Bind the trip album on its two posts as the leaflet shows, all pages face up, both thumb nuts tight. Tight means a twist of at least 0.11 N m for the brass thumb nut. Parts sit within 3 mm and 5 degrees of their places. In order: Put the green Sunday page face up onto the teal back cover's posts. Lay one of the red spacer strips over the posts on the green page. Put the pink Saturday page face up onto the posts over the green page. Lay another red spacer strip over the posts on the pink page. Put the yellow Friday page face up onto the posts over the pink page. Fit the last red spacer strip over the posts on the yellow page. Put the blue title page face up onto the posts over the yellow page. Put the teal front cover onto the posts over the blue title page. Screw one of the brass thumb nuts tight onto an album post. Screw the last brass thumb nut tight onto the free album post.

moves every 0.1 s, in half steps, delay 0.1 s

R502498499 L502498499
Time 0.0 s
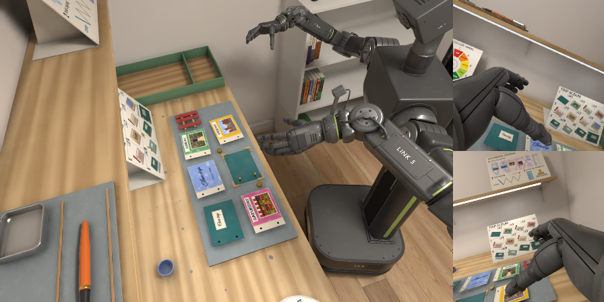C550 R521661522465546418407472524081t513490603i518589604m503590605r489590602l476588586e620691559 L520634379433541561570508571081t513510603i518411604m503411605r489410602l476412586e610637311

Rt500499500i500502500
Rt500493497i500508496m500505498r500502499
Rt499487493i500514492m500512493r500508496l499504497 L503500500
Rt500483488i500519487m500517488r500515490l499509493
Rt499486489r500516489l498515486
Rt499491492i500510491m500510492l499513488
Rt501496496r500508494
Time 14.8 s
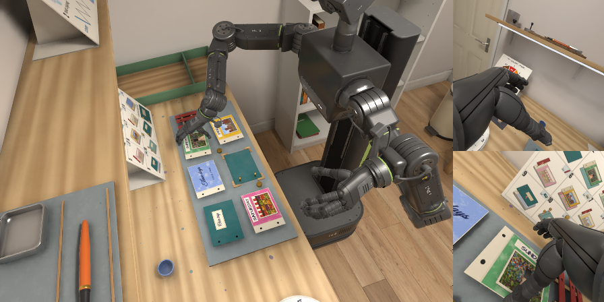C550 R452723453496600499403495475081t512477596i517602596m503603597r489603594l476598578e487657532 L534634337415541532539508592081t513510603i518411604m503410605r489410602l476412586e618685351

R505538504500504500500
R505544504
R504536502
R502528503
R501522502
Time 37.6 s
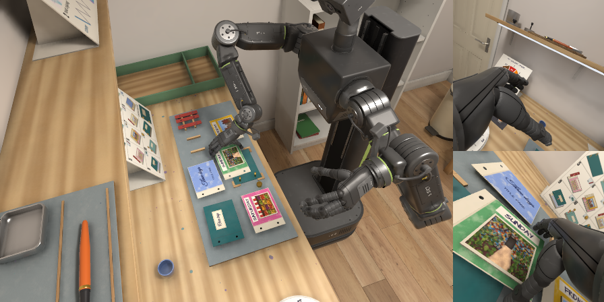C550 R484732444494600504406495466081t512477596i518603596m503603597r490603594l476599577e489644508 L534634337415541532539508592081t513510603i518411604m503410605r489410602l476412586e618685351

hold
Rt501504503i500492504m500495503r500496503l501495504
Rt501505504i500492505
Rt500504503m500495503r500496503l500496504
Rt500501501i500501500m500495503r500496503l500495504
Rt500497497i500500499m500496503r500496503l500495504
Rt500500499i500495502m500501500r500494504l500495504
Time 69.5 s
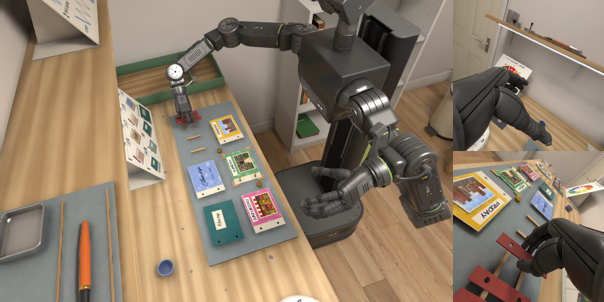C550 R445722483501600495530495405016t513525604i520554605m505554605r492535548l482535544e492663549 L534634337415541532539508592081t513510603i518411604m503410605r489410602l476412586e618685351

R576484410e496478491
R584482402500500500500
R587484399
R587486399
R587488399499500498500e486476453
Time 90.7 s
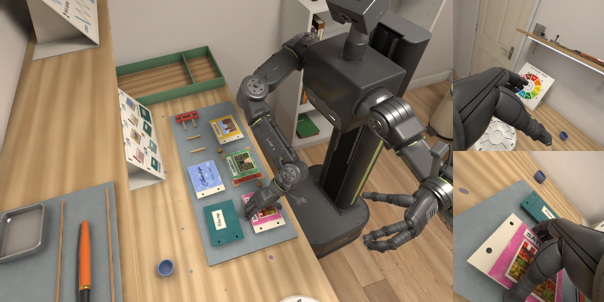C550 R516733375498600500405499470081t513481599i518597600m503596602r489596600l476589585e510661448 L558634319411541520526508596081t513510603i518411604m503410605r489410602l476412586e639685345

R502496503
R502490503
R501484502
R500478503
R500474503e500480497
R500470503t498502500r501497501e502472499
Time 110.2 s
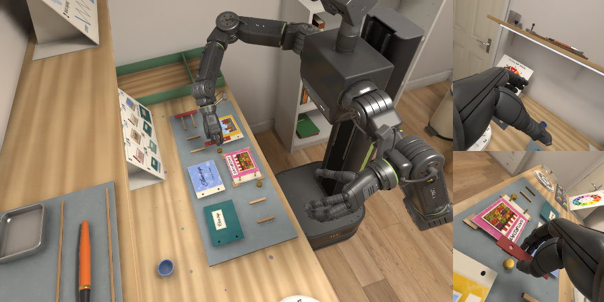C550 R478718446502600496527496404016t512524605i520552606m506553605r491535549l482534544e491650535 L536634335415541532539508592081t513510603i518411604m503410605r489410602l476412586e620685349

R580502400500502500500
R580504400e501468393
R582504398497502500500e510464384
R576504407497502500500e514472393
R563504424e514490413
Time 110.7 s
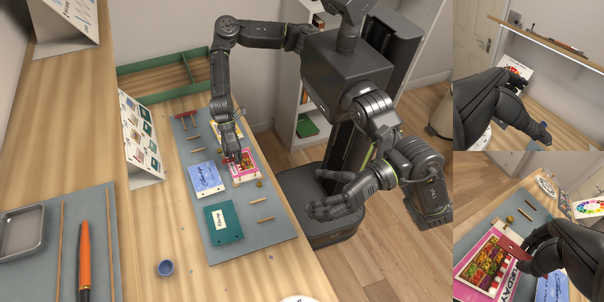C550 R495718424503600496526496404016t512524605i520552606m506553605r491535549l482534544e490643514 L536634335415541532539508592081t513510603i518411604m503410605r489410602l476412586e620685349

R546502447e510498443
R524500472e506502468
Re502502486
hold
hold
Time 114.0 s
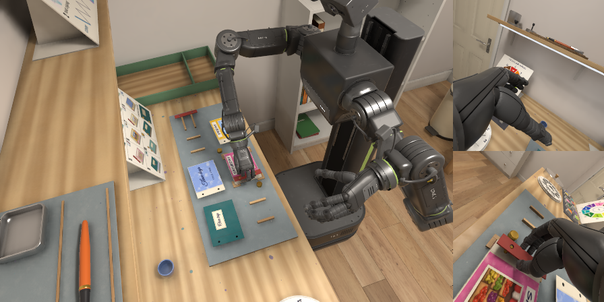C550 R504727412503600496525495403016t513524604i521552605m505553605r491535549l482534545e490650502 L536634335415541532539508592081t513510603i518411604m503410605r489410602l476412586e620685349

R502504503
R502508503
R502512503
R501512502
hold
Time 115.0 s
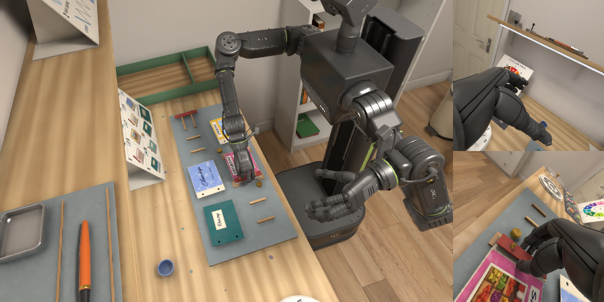C550 R504729412503600496525495403017t513524604i521553606m505553605r491535549l482534545e490652502 L536634335415541532539508592081t513510603i518411604m503410605r489410602l476412586e620685349

Rt500499500
Rt500498500i500502500m500502500
Rt500497500i500503500m500503500
Rt500494500i500507500m500506500r500500501l500500501
Rt500493500r500499503l501499502
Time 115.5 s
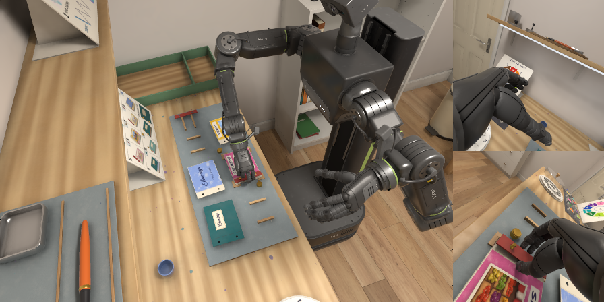C550 R504729412503600496525495403020t513522605i521555606m505556605r491535549l482534545e490652502 L536634335415541532539508592081t513510603i518411604m503410605r489410602l476412586e620685349

Ri499504500r500499504l501499503
Rt500495500r500499504
R501498502l500499502
R501488502l500500501
R501474502r500500502l500500501
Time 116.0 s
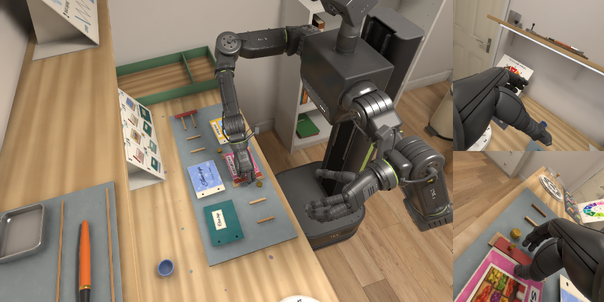C550 R504729412503600496525495403033t513515604i520561606m505561605r491534554l482533548e490652502 L536634335415541532539508592081t513510603i518411604m503410605r489410602l476412586e620685349

R502456503t500502500l500500501
R502446503t500503500
R502458503t500503500
R501476502l501500501
hold
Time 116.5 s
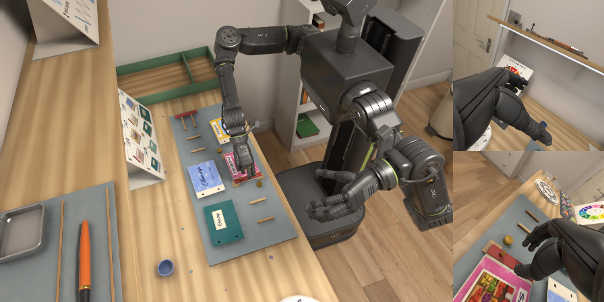C550 R504721412503600495525495403031t513517604i520561606m505561605r491534556l482533550e490647504 L536634335415541532539508592081t513510603i518411604m503410605r489410602l476412586e620685349

hold
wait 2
Rt500499500i500503500
Rt500488501i500516499m500509500r500499504l500500501
Rt500471498i499531495m500523498r499507524l500500513
Rt499460490i498538489m499538492r497539541l497517534
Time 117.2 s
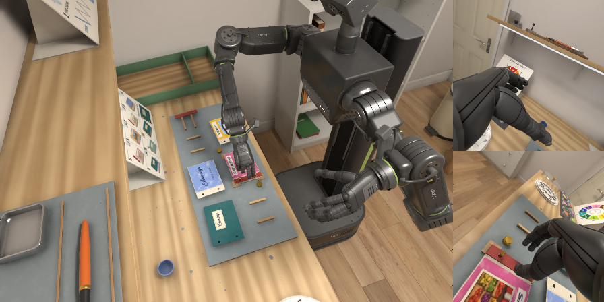C550 R504720412503600496525495403032t513517604i520562606m505561605r491534556l482533550e490647504 L536634335415541532539508592081t513510603i518411604m503410605r489410602l476412586e620685349

Rt498464486i498532487m499540487r497571529l493553532
Rt498477486i499521488m499527488l491571506
Rt501490491m499514491r501539494l494556487
Rm499505496r501517491l499523486
Rl500507493
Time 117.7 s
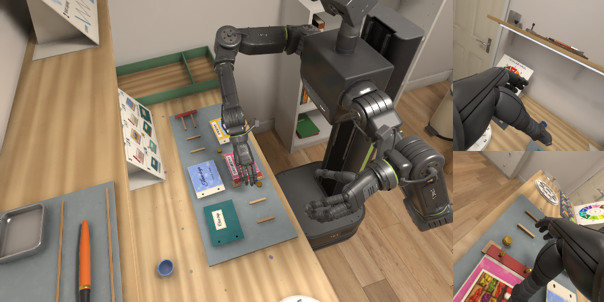C550 R504720412503600496525495403081t511470591i518609591m504609592r488602593l474598578e490647504 L536634335415541532539508592081t513510603i518411604m503410605r489410602l476412586e620685349

R498496511500506500500t500504504i500495504m500496504r500497503l503496504
R493496528500516500500m500495504r500496504l502497503e502472516
R487494544501528502500t500504504i500495504m500495504e505452524
R484492559501538502500t500503503i500495504m500495504r500496503e506446535
R481492566503544500500m500496503e503462548
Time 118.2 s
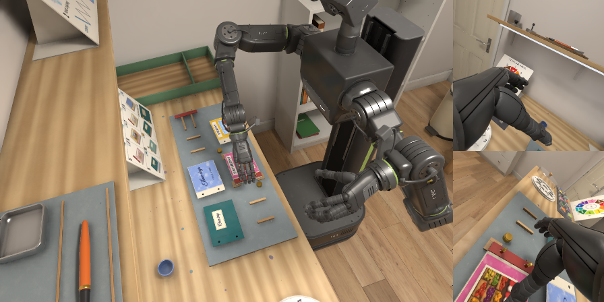C550 R503720415502600496518495402081t512473593i518605594m503606595r489605593l476598578e491643506 L536634335415541532539508592081t513510603i518411604m503410605r489410602l476412586e620685349

R481492569502546499500t500502501
R481494569502548499500m500499500
R479496570500548500500t500503501i500497502m500498501
R479496570500548500500t500501500i500499500m500499500
R479498570500548500500t500502501i500498501m500499501
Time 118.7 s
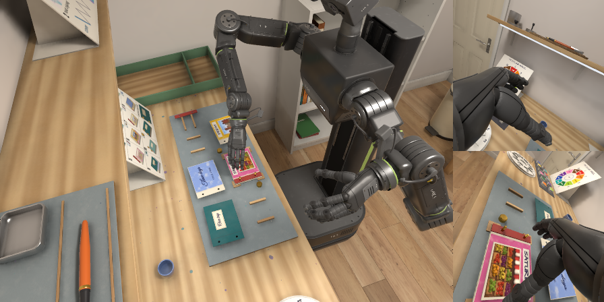C550 R498719430501600496484497401081t513476595i518601597m503602597r489602595l476598578e490641520 L536634335415541532539508592081t513510603i518411604m503410605r489410602l476412586e620685349

R481500569503548500500t500500501i500501499m500501500
R479502570503548500500t501500500e507518557
R479502570503548500500e509514553
R479504570503548500500e509514550
R479506570503548500500e510514547
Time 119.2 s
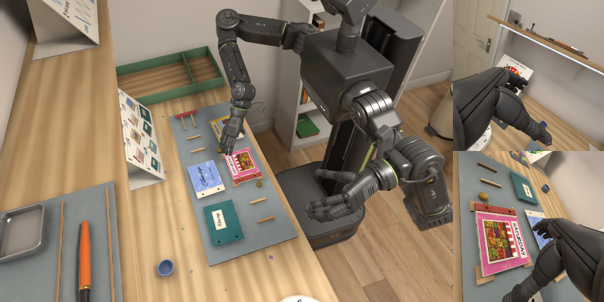C550 R494719445500600497450497414081t513478596i518601597m503602598r489602595l476598578e491647535 L536634335415541532539508592081t513510603i518411604m503410605r489410602l476412586e620685349

R479508570503546500500e511512542
R479510570503546500500
R479510570503548500500
R479512570502548499500
R479514570502548499500
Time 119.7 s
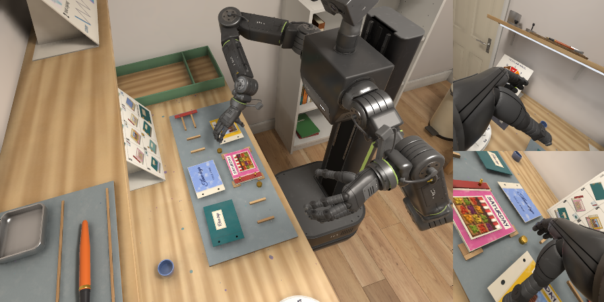C550 R489720459499600498423498436081t513478596i518601597m503602598r489602595l476598578e493650545 L536634335415541532539508592081t513510603i518411604m503410605r489410602l476412586e620685349

R483512565503542500500e512506526
R486510555503536500500e509494519
R489508540503526500500
hold
hold
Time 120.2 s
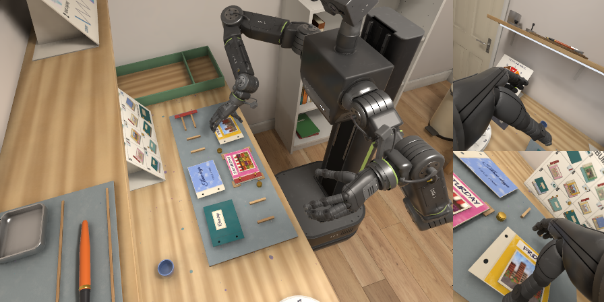C550 R485723472498600499407498462081t513478596i518601597m503602598r489602595l476598578e496651552 L536634335415541532539508592081t513510603i518411604m503410605r489410602l476412586e620685349

hold
hold
R502520506
R500540510
R500546510
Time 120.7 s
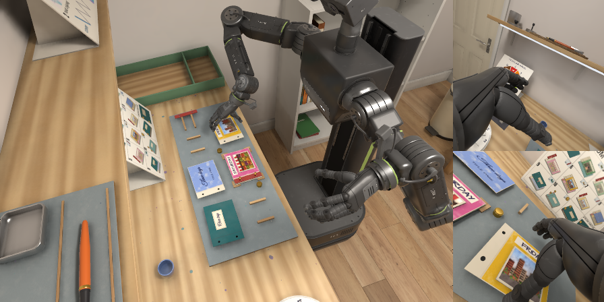C550 R484725473499600500407499465081t513478596i518601597m503602598r489602595l476598578e496652552 L536634335415541532539508592081t513510603i518411604m503410605r489410602l476412586e620685349

R499536506
R500526503
R501520502
R501514502
hold
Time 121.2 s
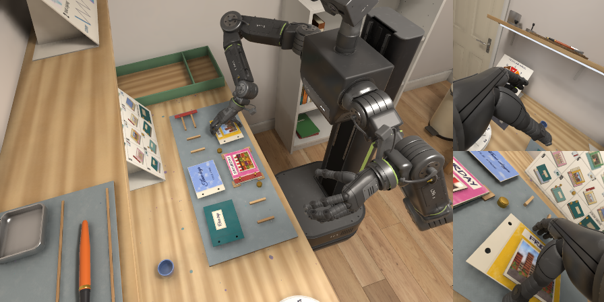C550 R484732474499600500407499465081t513478596i518601597m503602598r489602595l476598578e496657551 L536634335415541532539508592081t513510603i518411604m503410605r489410602l476412586e620685349

hold
hold
Rt500502502i500498501m500497502r500497502l500497502
Rt500505504i500496503m500495504r500495503l500495504
Rm500495503r500495503
Ri500497502m500494503r500495503l499494504
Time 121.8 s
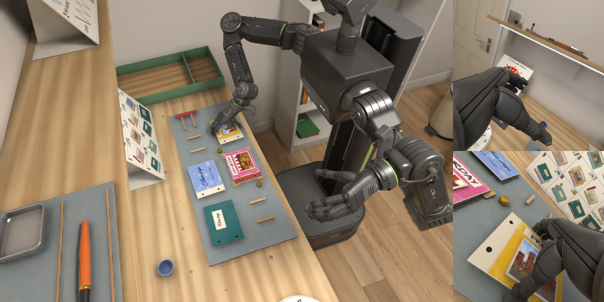C550 R484733474499600500407499465081t513480599i518599598m503599601r489598597l477592582e495658551 L536634335415541532539508592081t513510603i518411604m503410605r489410602l476412586e620685349

Rt500499499i499500500m500494503r500498502l499493504
Rt500500499i500499500m500499500r501500500l499500500
Rt499503501i500498501r500499500
Rt499505502i500497501r500498501l500505497
Rr500499500
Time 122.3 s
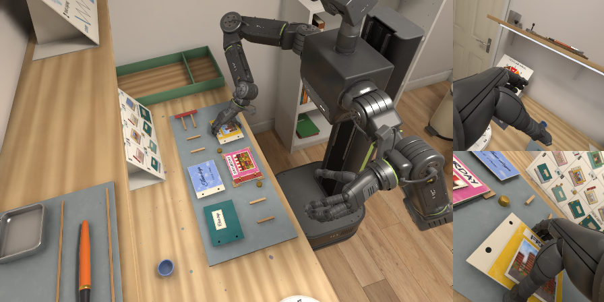C550 R484733474499600500407498465081t513481599i518597599m503597601r489597599l477587586e495658551 L536634335415541532539508592081t513510603i518411604m503410605r489410602l476412586e620685349

Rt500502501i500498501m500498501
Rr500498501
Rr500499500
Rm500499500
R501498502
R501496502
R501490502e499488496
R501486502
R501480502
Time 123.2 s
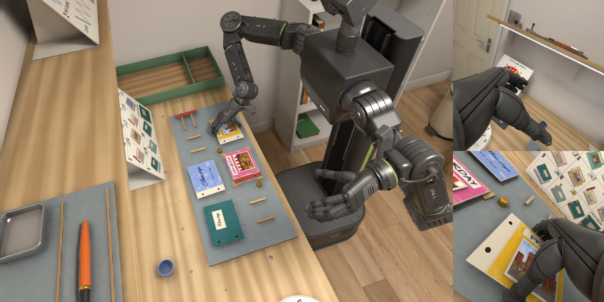C550 R484732474498600500407498465081t513482599i518597599m503597601r489597598l477588586e495657551 L536634335415541532539508592081t513510603i518411604m503410605r489410602l476412586e620685349

R501474502
R502468503
R502468503
R501472502
hold
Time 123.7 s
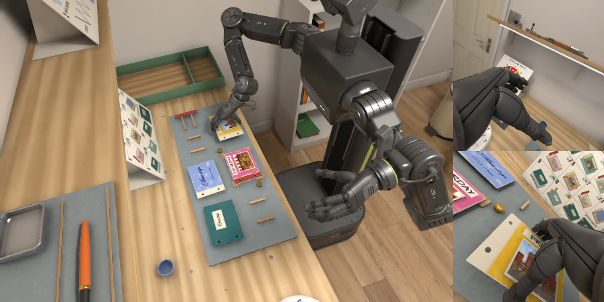C550 R484726474498600500407498465081t513482599i518597599m503597601r489597598l477588586e496653552 L536634335415541532539508592081t513510603i518411604m503410605r489410602l476412586e620685349

R501492502
hold
hold
hold
R509496479500502500500t498502500r501499500
R516494454
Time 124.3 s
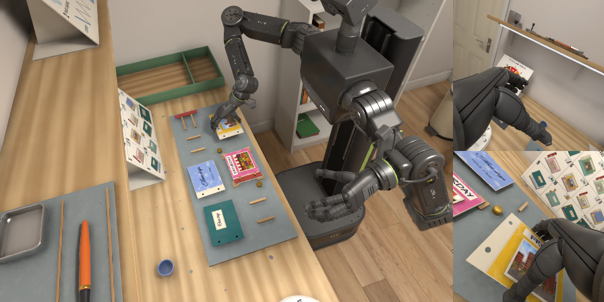C550 R484725474499600500407499465081t513482599i518597599m503597601r489597598l477588586e496652553 L536634335415541532539508592081t513510603i518411604m503410605r489410602l476412586e620685349

R523492426499502498500e466494413
R528494413497502500500e467486393
R532494405497502500500e471468375
R534496404497502500500t501501501r500500501e481458368
R534496404497502500500e493450364
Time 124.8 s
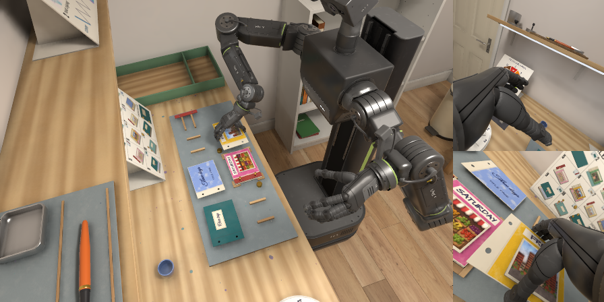C550 R489724457499600499406499466081t512482599i518597599m503597601r490597598l477588586e490650535 L536634335415541532539508592081t513510603i518411604m503410605r489410602l476412586e620685349

R532500405497502500500e504452366
R532502405497502500500e513462372
R529504407497502500500t500502500r500498501e516482387
R527506418497502500500
R520504436497502500500
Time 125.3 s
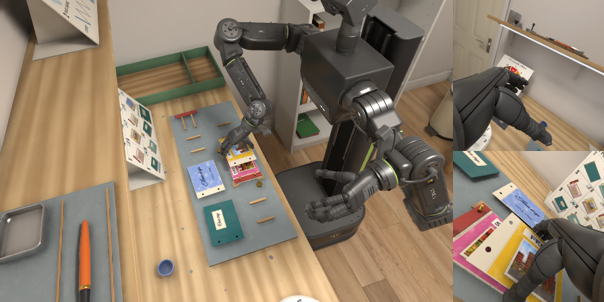C550 R495724438500600498405499468081t513482599i518597599m503597601r490597599l477588585e491642506 L536634335415541532539508592081t513510603i518411604m503410605r489410602l476412586e620685349

R515502462
Rt498502501
hold
hold
hold
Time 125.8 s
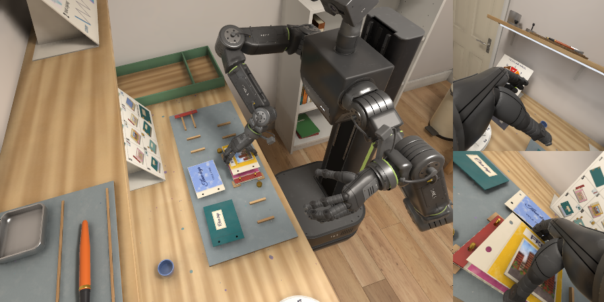C550 R498725429500600497405499469081t513482599i518597599m503597601r490597599l477588585e492643498 L536634335415541532539508592081t513510603i518411604m503410605r489410602l476412586e620685349

R504502492501500502500
R507504485
R509506479504500502500
R509508479504500502500
R507508485
R504506492
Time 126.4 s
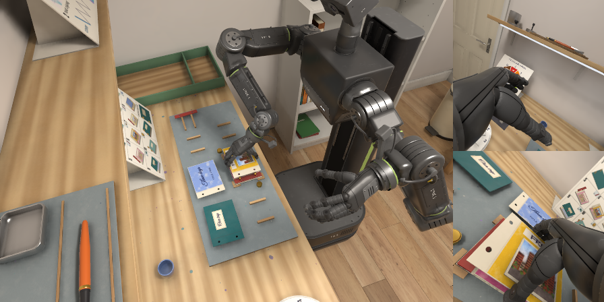C550 R499726426499600499405499469081t513482599i518597599m503597601r490597599l477588585e493645493 L536634335415541532539508592081t513510603i518411604m503410605r489410602l476412586e620685349

R502504499
R501504502
R501504502
R501504502
hold
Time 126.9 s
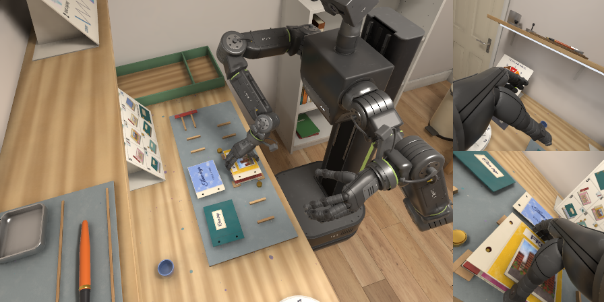C550 R499728424499600499405499469081t513482599i518597599m503597601r490597599l477588585e494646492 L536634335415541532539508592081t513510603i518411604m503410605r489410602l476412586e620685349

hold
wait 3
R502500503
R502502503
R502504503
R501504502
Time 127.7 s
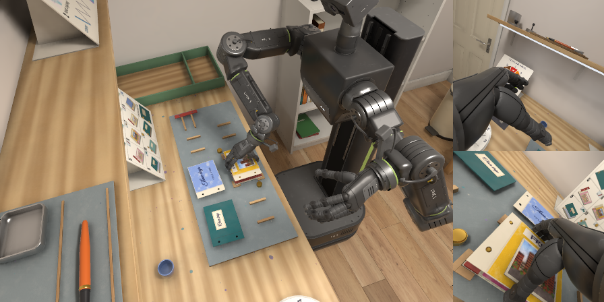C550 R499728424499600499405499469081t513482599i518597599m503597601r490597599l477588585e494647492 L536634335415541532539508592081t513510603i518411604m503410605r489410602l476412586e620685349

hold
hold
hold
R502502503e504494492
R502506503e502500493
R502508503t500502501i499498501
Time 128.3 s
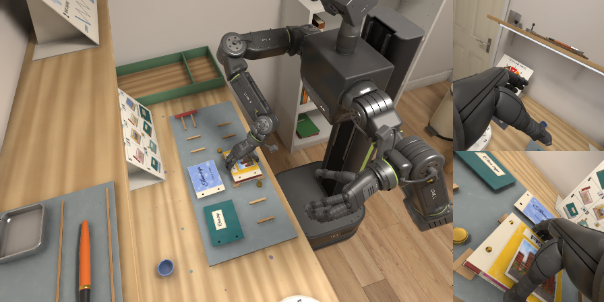C550 R500729424499600499405499469081t513482599i518597599m503597601r490597599l477588585e494647491 L536634335415541532539508592081t513510603i518411604m503410605r489410602l476412586e620685349

R500510503
R500510503
R500510503
hold
hold
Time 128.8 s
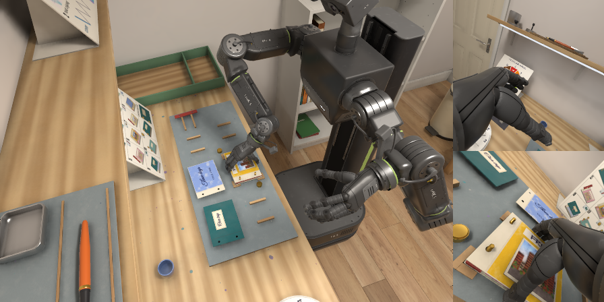C550 R499731425499600499405499469081t513482599i517597599m503597601r490597599l477588585e494648491 L536634335415541532539508592081t513510603i518411604m503410605r489410602l476412586e620685349

hold
Rt497502501i500498501
Rt500501500i500499500m500499500r500499500l500501500
Rt500499500i500501500m500501500r500501500
Rt500499499i500502499m500502499r500502499l500501499
Rt500498498i500502498m500502498r500502498l500502499
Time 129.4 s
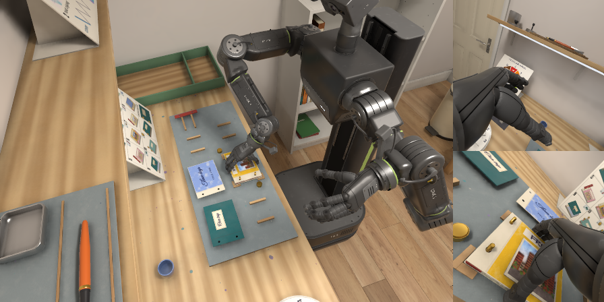C550 R499732425499600499405499469081t513481599i517598599m503597601r490597599l477589585e494648491 L536634335415541532539508592081t513510603i518411604m503410605r489410602l476412586e620685349

Rt501497499i500503498m500503498r500503498l500503498
R501500502t499495497i500505496m500505496r500507495l500507495
Rt499496497i500503498r500506496l499510492
Rt498498498r500503497
Rt500499499
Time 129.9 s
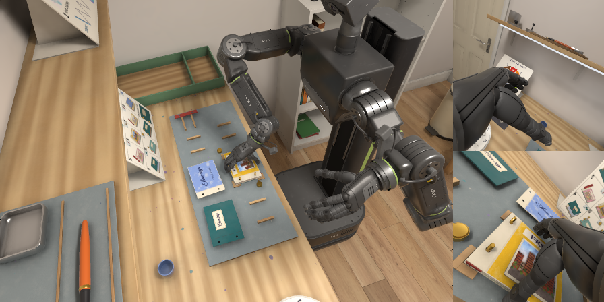C550 R499732424499600499405499469081t512476596i517603596m503602597r490604594l477595580e494648491 L536634335415541532539508592081t513510603i518411604m503410605r489410602l476412586e620685349

R502496503
R502486503
R501474502
R501462502
R501456502
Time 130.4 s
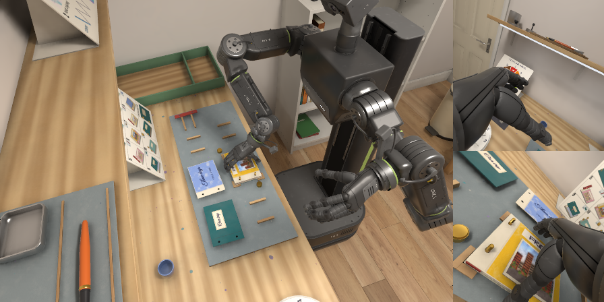C550 R500730425499600499405499469081t512475595i517603596m503603596r490604593l476599577e494647491 L536634335415541532539508592081t513510603i518411604m503410605r489410602l476412586e620685349

R501454502e505466506
R501458502e508458501
R501470502e509466499
Re506480498
hold
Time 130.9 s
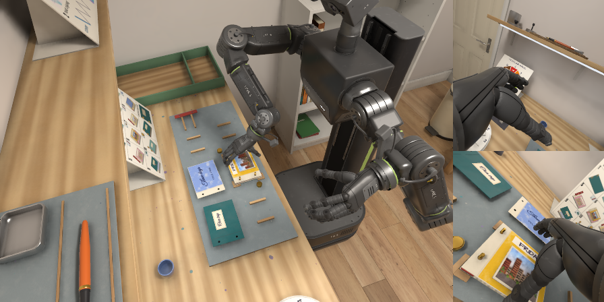C550 R500722424499600499405499469081t512475595i517603596m503603596r490604593l476599577e495640492 L536634335415541532539508592081t513510603i518411604m503410605r489410602l476412586e620685349

hold
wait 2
Rt500501501i501498502m500499501r500499501
Rt500505504i502494505m501496503r499483505l500494505
Rt502510506i502490507m502491506r500446497l502468513
Rt501512506i502488506m502488507r501435475l505441499
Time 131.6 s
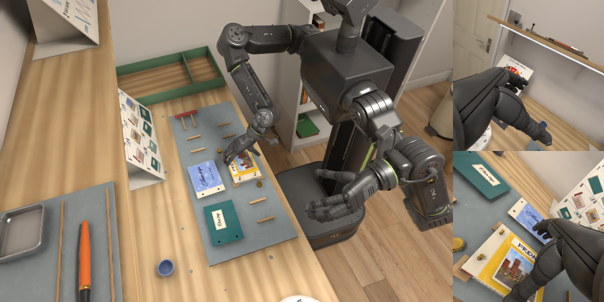C550 R500721424499600499405499469081t512478598i519600599m504601598r489594597l476595580e495639492 L536634335415541532539508592081t513510603i518411604m503410605r489410602l476412586e620685349

Rt501510505i501491505m501490506r502451459l506442471
Rr502481465l505466463
Rt499503501i500499501r501496486
hold
R499500506t499506501i500495501m500498500r500500498l500501495
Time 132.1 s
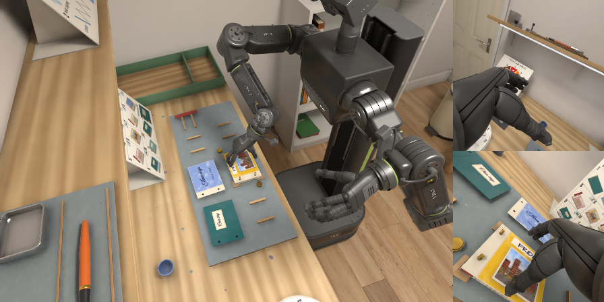C550 R500721424499600499405499469081t513490603i520590604m505590605r492534558l482532554e495639492 L536634335415541532539508592081t513510603i518411604m503410605r489410602l476412586e620685349

R487498519500490500500t500512501i500488501m500492500
R471496538498480501500t500516501i500487501m500488500
R454494559498468501500t500513500i500488500m500488500r500500499
R443492574498460501500t500512500i500488500m500488500e483480609
R437492580500456500500t500514500i500489500m500488500e490478621
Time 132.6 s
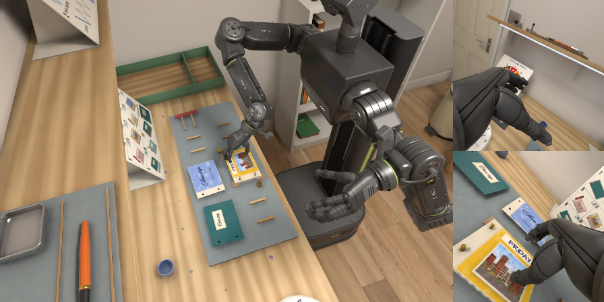C550 R494720431498600499410498457056t513506604i520574605m505577605r492534556l482533550e493638501 L536634335415541532539508592081t513510603i518411604m503410605r489410602l476412586e620685349

R437492583500454500500t500509500i500489500m500488500e498480623
R438494582500454500500t500506500i500495500m500488500e501502630
R436494582498454501500t500503500i500495500m500495500e506518634
R436496582498456501500t500503500i500497500m500495500e513528629
R434498583498456501500i500496499m500499499r500500499e520526612
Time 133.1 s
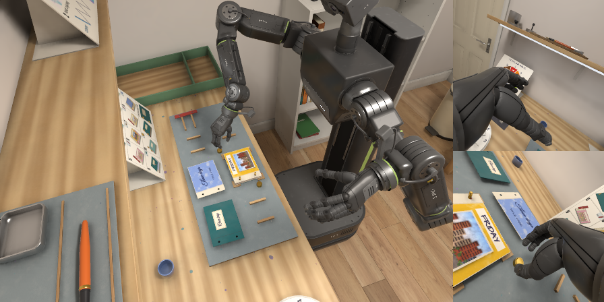C550 R480719448499600498430498429031t513518605i520561606m505562605r492534556l482533550e492636528 L536634335415541532539508592081t513510603i518411604m503410605r489410602l476412586e620685349

R434498583500454500500t500501500i500499500m500498500r500500499e524512591
R436498582500454500500t500502500i500498500m500498500e526500573
R436498582498454501500t500503499i500498500m500498500r500500498l500500499e524504560
R435498577497456502500t500500499i501500500m500499500r500500501l501500500e519534560
R435500577497456502500t500499500i500501500r500500501e517570564
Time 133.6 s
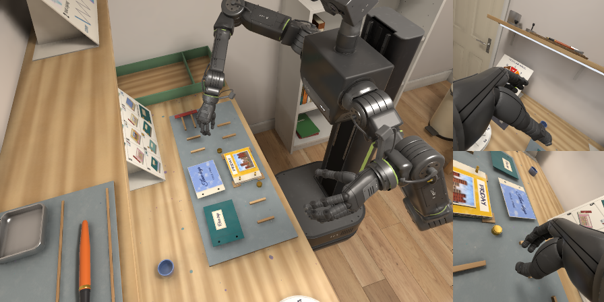C550 R466719465500600497457497410024t513521604i520558605m505558605r492534554l482533549e497639548 L536634335415541532539508592081t513510603i518411604m503410605r489410602l476412586e620685349

R436502579498454501500m500501500l500500501e515586558
R437504583498452501500e511580539
R437504583498452501500e506560518
R437506580498452501500e496548498
R436506579498452501500e486538481
